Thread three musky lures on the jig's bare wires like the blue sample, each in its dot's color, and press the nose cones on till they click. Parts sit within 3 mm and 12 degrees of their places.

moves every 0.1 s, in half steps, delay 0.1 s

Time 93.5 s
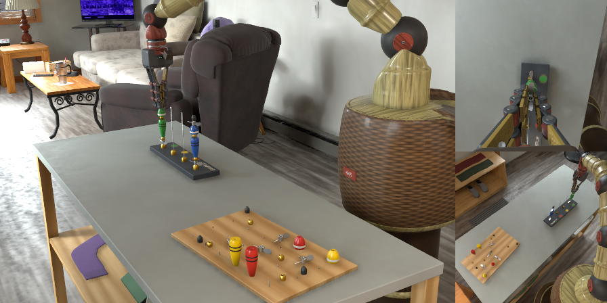C518 R441608728500600500582500557010e533500698

hold
hold
hold
hold
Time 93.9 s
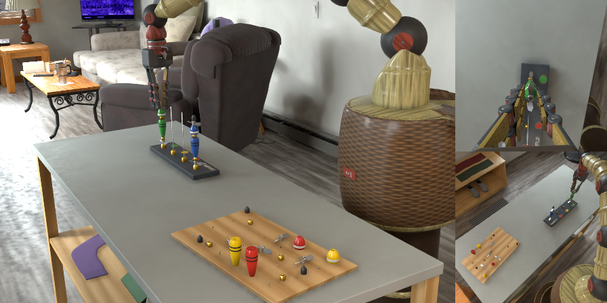C518 R440608729500600500582500557021e534500698

hold
hold
R504496496
R506494494
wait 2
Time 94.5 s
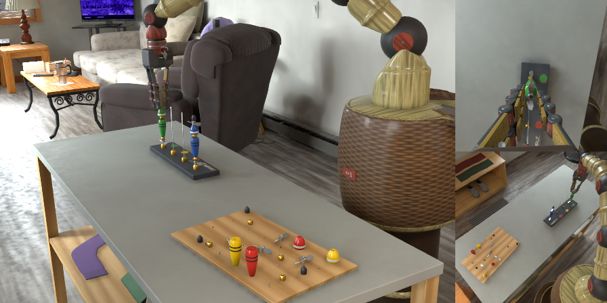C518 R441608728500600500582500557021e534499698

hold
R503474500500498500503
R506452494
R513444473
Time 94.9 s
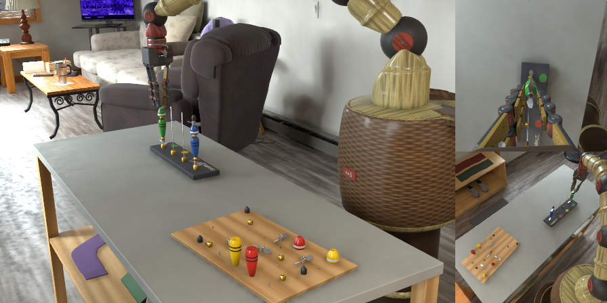C518 R441605728500600500582500557021e534499697

R522452449500498500500
R531462426
R536474409500496500500
R542486401
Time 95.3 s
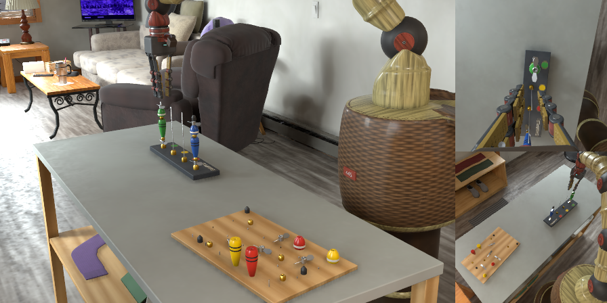C518 R446596716500600500581500559024e539489692

R543490399500496500500
R542494401499496499500
R542496401499496499500
R542500401499496499500
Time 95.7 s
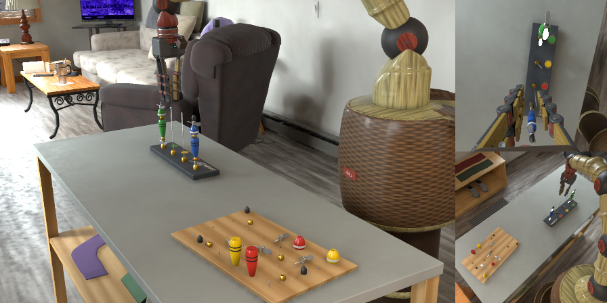C518 R454595694500600500579500561024e546479681

R540500399
R543500399499496499500
R542502401
R542504401500496500500
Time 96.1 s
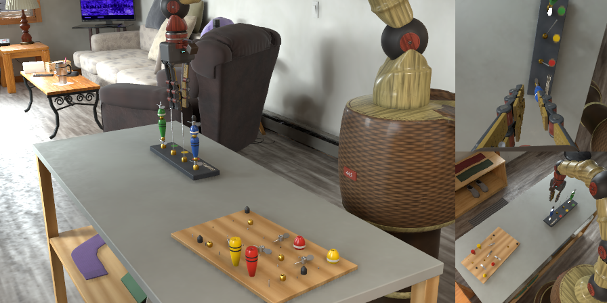C518 R463596672500600501577500563024e552474671

R542506401500496500500
R540504399497496500500
R542506401497496500500
R542506401499496499500
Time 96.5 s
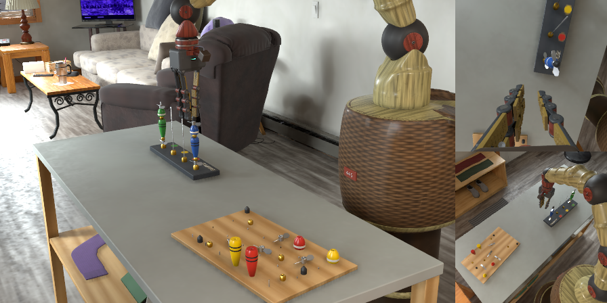C518 R471598651499600500576500565024e557471661

R542508401499496499500
R539508401497496500500
R540510402497496500500
R542510404499496499500
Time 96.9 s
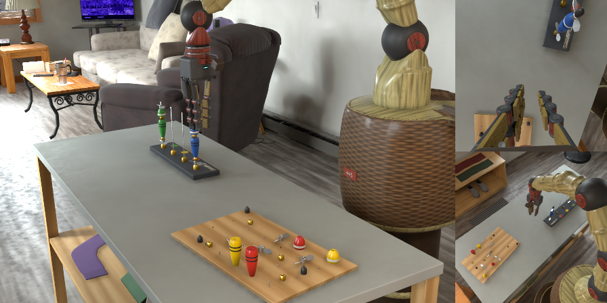C518 R480601629500600500574500568024e561469652

R540510402500496500500
R540512402
R540514402497496500500
R540514405
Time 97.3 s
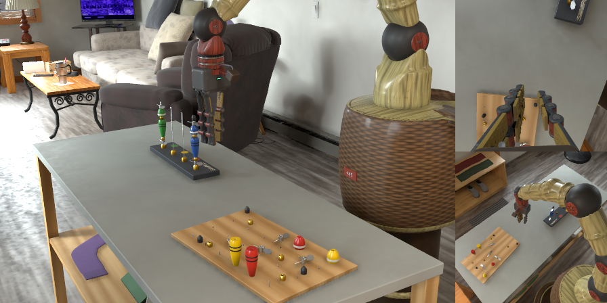C518 R488604607500600501572500569024e564470642

R539516406497496500500
R538516405499496499500
R538518405499496499500
R539522406497496500500
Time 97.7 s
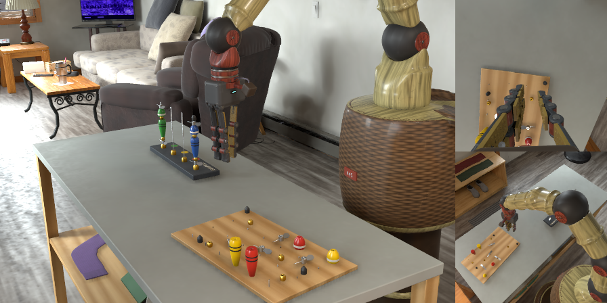C518 R497608586500600501570499572024e566473631

R539524406497496500500
R539528409497496500500
R536532409497496500500
R536538412497496500500
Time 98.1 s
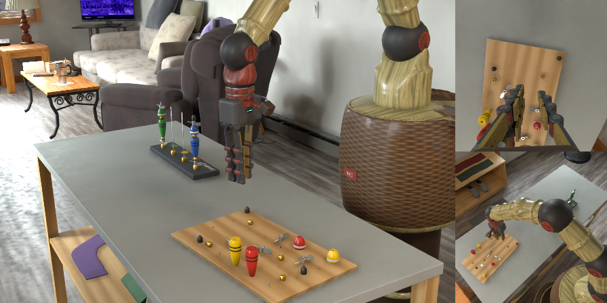C518 R505615565500600501568499574024e567478620

R536542415497496500500
R533550423499496501500
R528556435499496501500
R519558455
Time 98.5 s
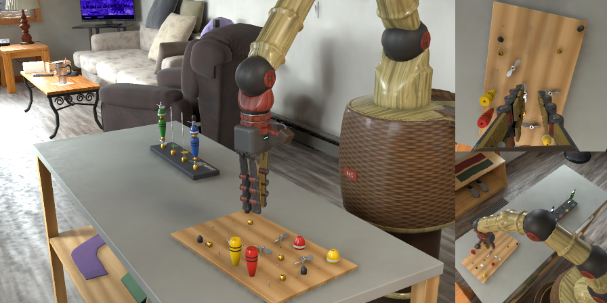C518 R512625547500600501565499576024e567487607

R513552473497498500500
R506538489
R501524499
R500510503
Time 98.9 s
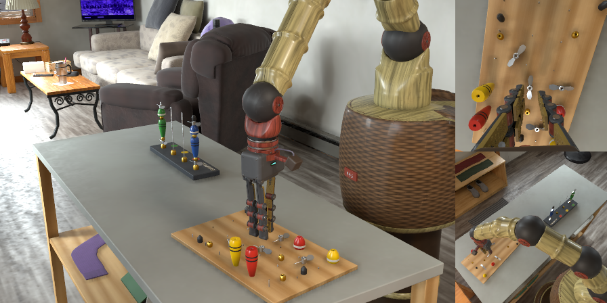C518 R514636541500600501564499576023e566496600

hold
hold
hold
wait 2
R499496507
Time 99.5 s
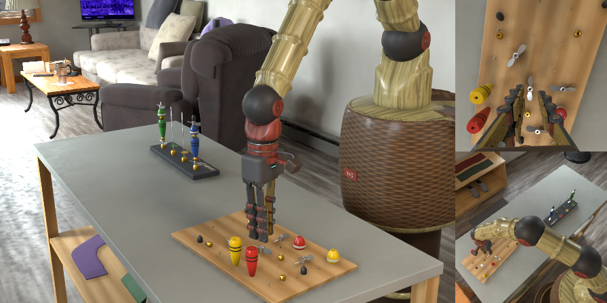C518 R514637541500600500564500576024e565497600

Re489506489
hold
hold
hold
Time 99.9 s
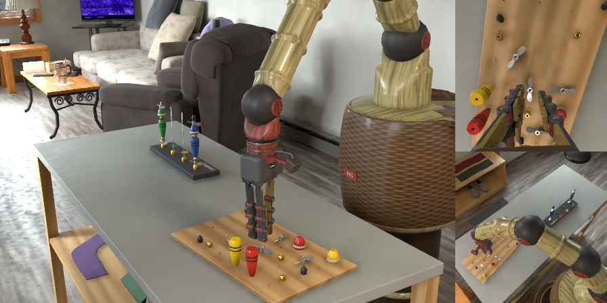C518 R514637541500600500565500576024e565496600

R500514503500498500500
R500530503500496500500
R500536503
R499526501
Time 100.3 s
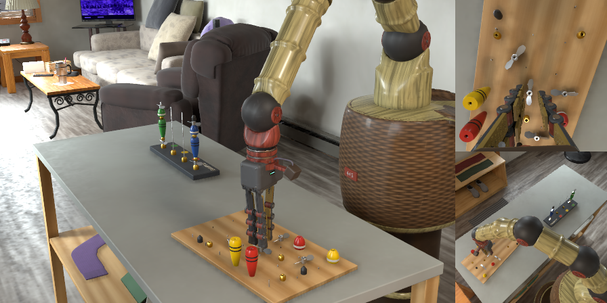C518 R514642541500600500563500578024e564499599

R500512503
hold
hold
R501496504500500500476
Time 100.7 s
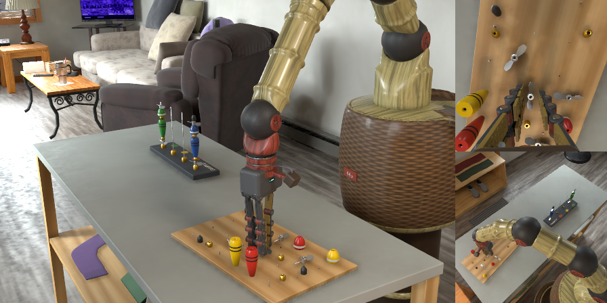C518 R513645541500600500563500578024e563502598

hold
hold
R501496501
hold
hold
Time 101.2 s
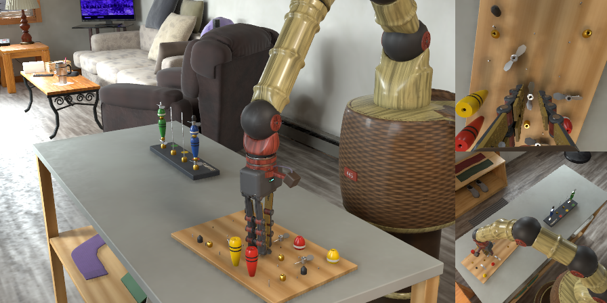C518 R513645541500600500563500578023e563502598

hold
hold
hold
hold
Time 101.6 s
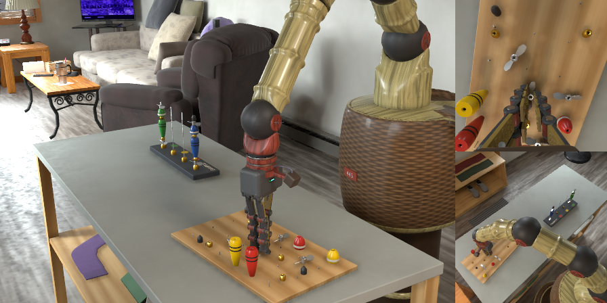C518 R514645541500600500563500578009e563502597

hold
hold
R500474503
R500448506
R496420516
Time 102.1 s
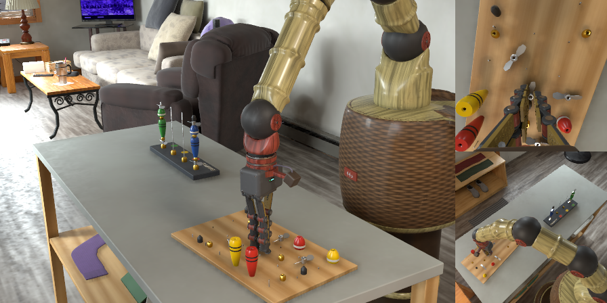C518 R513643541500600501563500578008e563501598

R492410531500502500500
R483408548500504500500
R478418565
R471430578501502499500
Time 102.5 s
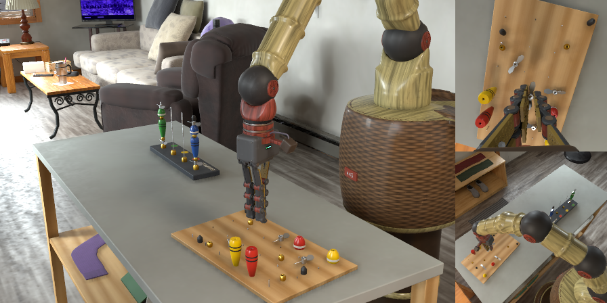C518 R511626547499600500564501577008e567488606

R468440586501504499500
R467448594
R467454596501502499500
R465460598501502499500
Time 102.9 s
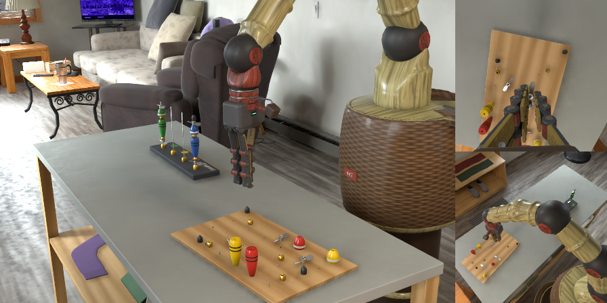C518 R505613565500600499566501575008e567478619

R465466598
R465472601501502501500
R464474602501504501500
R464476602
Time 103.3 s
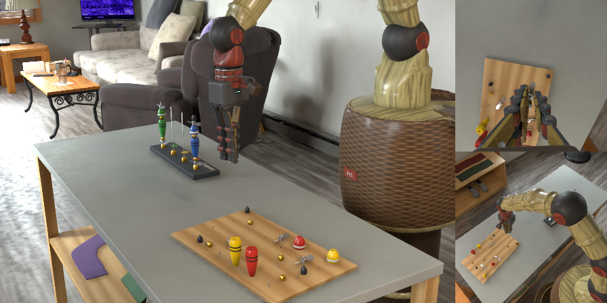C518 R497606586500600499567501574008e567472631

R464478602503502500500
R464480602503502500500
R464482602
R464486602500502500500
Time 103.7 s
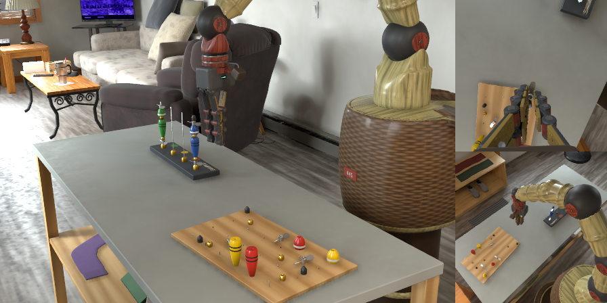C518 R489602607500600499569500573008e565469642

R463486603501504501500
R463486603
R464486602501502501500
R464488602
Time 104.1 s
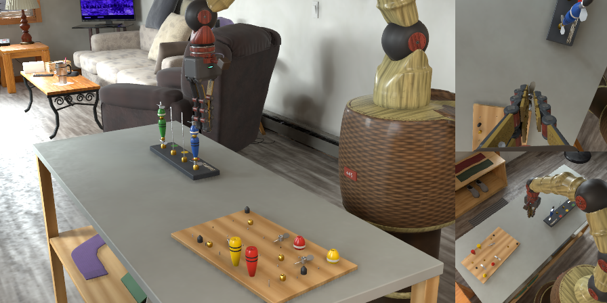C518 R481599629500600499570501572008e563468651

R464488602501504499500
R464490602
R464490602501502501500
R465490601501502501500
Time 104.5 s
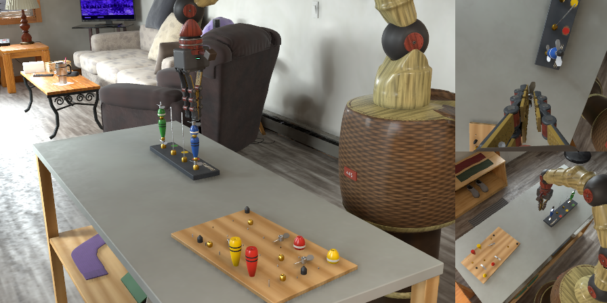C518 R472597651501600499571500570008e559470661

R465490601501504501500
R464492599
R465492601
R465494601503502500500
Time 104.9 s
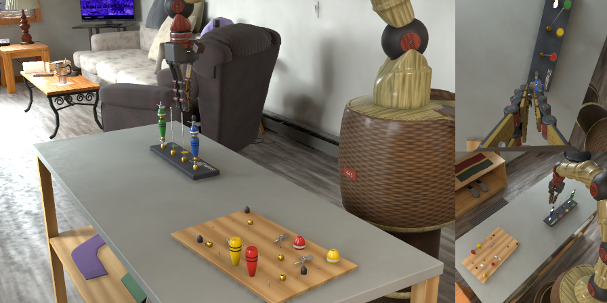C518 R464596673500600499573501569008e554473671

R467496599503504500500
R467498594
R469500588501502501500
R475504574
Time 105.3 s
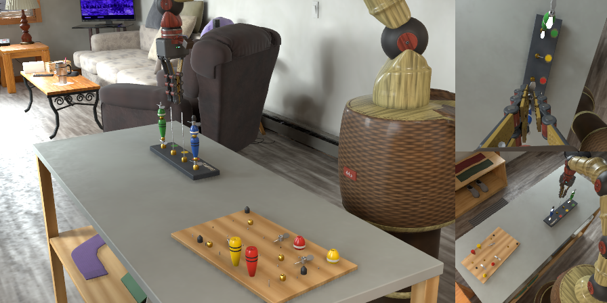C518 R456596695501600499574500567008e548478680

R481506560
R489510537501502501500
R494510520
R500506506
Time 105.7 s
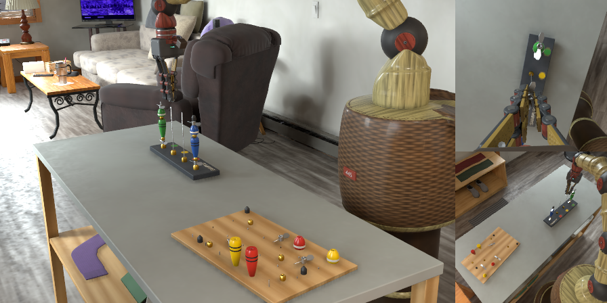C518 R451598709501600499575500566008e543484687

hold
hold
hold
R503496500
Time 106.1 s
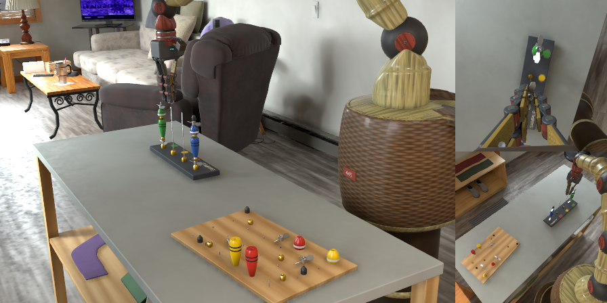C518 R451599710500600500575500566008e543484687

hold
R503496497
R504496496
hold
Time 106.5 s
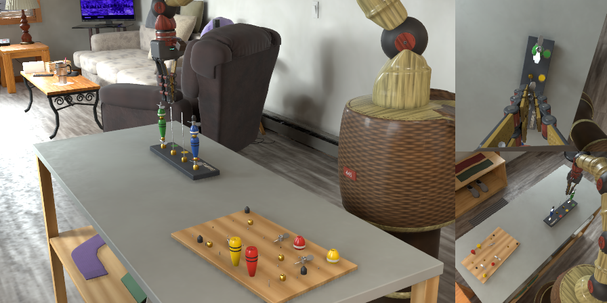C518 R451599710500600500575500566008e543485687

hold
hold
R504498499
R504502499501498501500
R504506499
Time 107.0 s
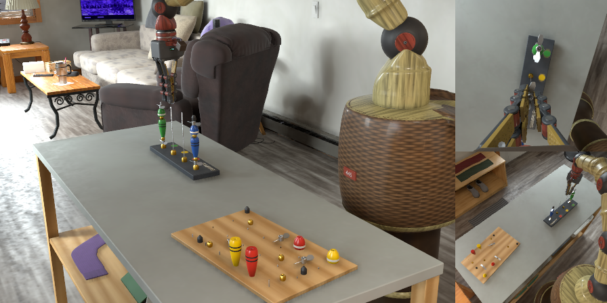C518 R451599709500600500575500566008e543484687

R501508499500498500500
R501510499
R503508500
R504506499
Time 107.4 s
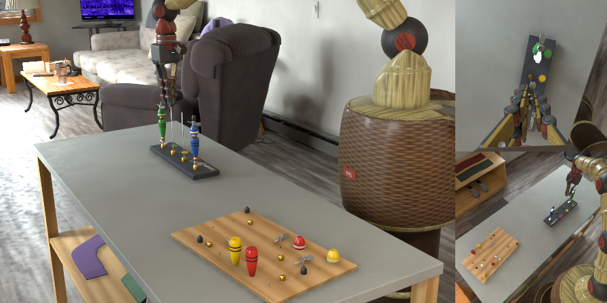C518 R451602709500600500574500567008e542486687

R504506499
R504504499
hold
hold
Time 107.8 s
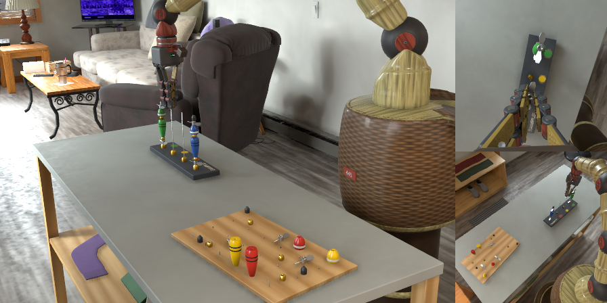C518 R451604709500600500574500567008e542486688

R501518499
R501542499
R504562499
R503568500
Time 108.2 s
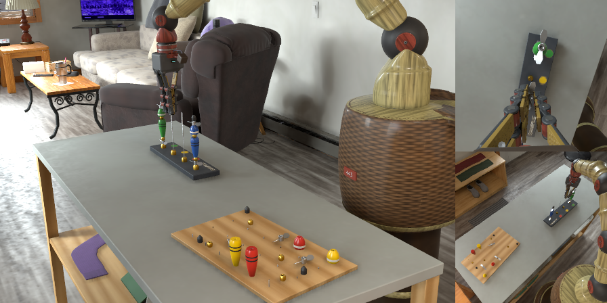C518 R451610709501600500574500567008e540489688

R504570499
R504570499
R504566499
R504560499
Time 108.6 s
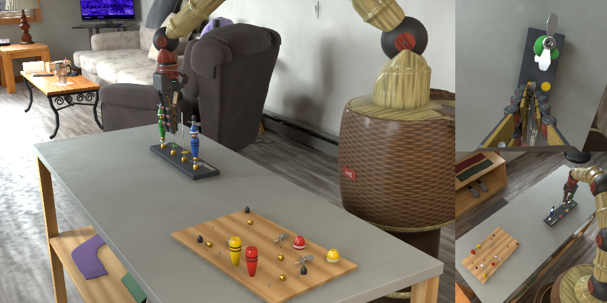C518 R451626709501600500574500567008e535497689

R504546499
R504532499500500503512
R501512499
R504500499
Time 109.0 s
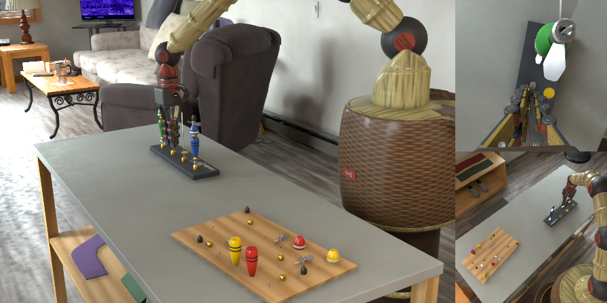C518 R451636709500600500574500567008e532503690

hold
hold
hold
hold
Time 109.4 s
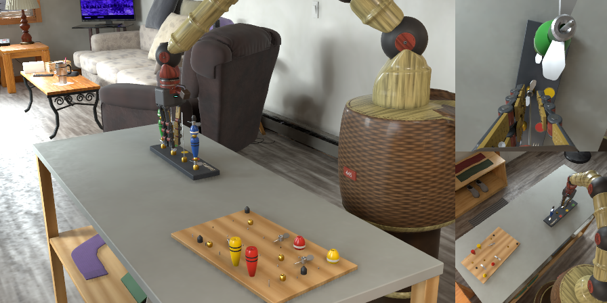C518 R451636709500600500574500567020e532503690

R501496499
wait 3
R503474500
R503448500
R503418500
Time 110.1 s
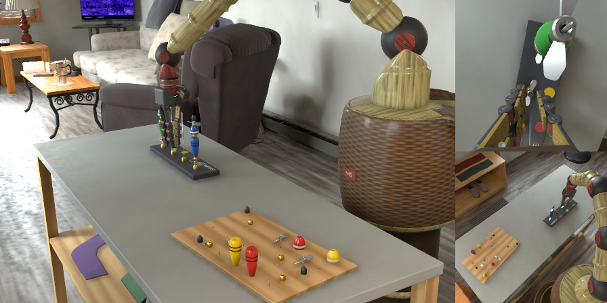C518 R451635709500600500574500567020e533502690

R504402499
R501392499
R501392499500500497503
R503404494500502497500
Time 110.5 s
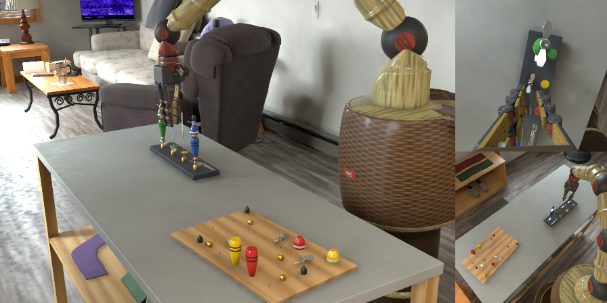C518 R451616709499600500574501567021e539491688

R507422484500504500500
R521444459500510500500
R532458430499514499500
R540474411499518499500
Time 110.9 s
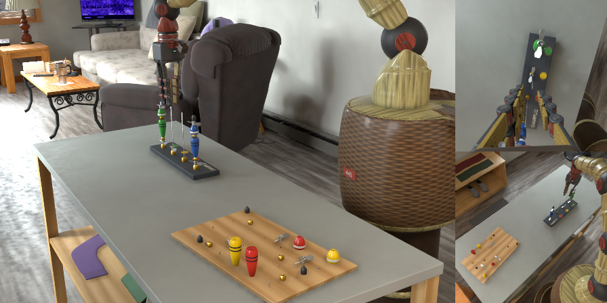C518 R453599705499600500577501564023e545482685

R543488402501520499500
R545496401501520499500
R545500401499518499500
R546502402499518499500
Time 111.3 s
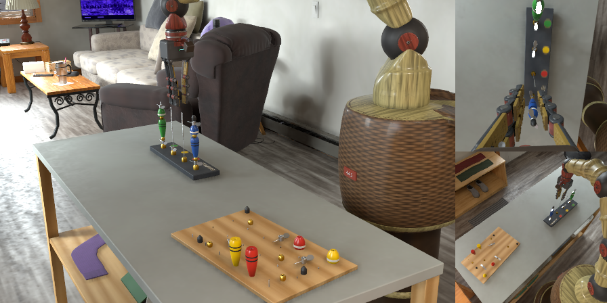C518 R461596685500600501585500553023e552475675

R546504402499520499500
R545506401497520500500
R545508401499520501500
R545508401500520500500
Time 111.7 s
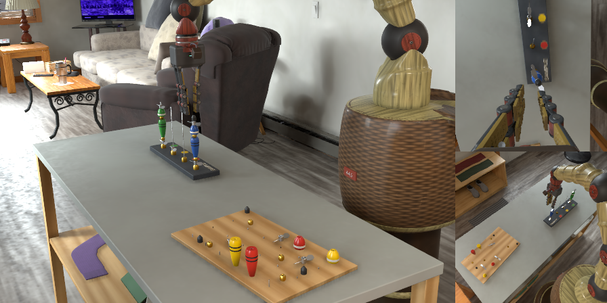C518 R470598664500600500592500540024e558470666

R546510402499518499500
R546512402499518499500
R542510404497520500500
R545514404497520500500
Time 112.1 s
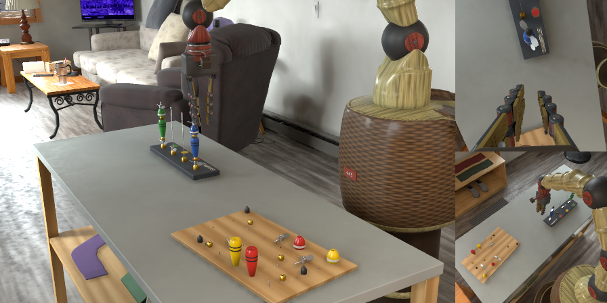C518 R480601642500600501596500526023e562468657

R545516404499518499500
R545518404499518499500
R543520405499520501500
R542524406499520501500
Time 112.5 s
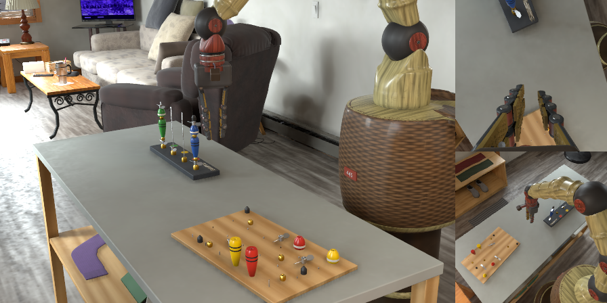C518 R489605621500600501599500512023e565469647

R542526406497518500500
R542532409499518499500
R539536412499520499500
R539542415497520500500
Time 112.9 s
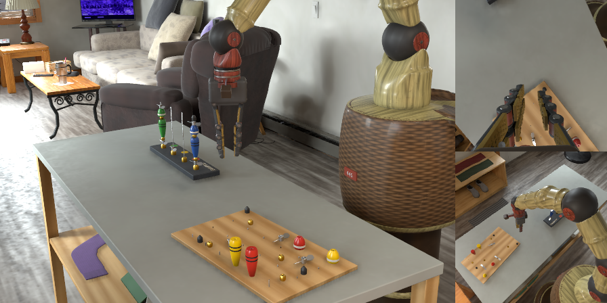C518 R498611600500600501600500498023e566472636

R538550419497520500500
R533558429497518500500
R528564440497516500500
R520564460497514500500
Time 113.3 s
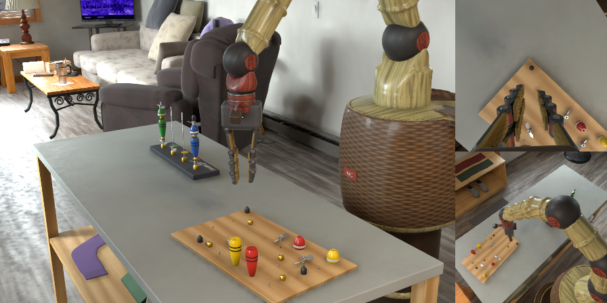C518 R506623582500600501599500483023e565479625

R511556477499512501500
R504540493
R503526500497502500500
R501512501
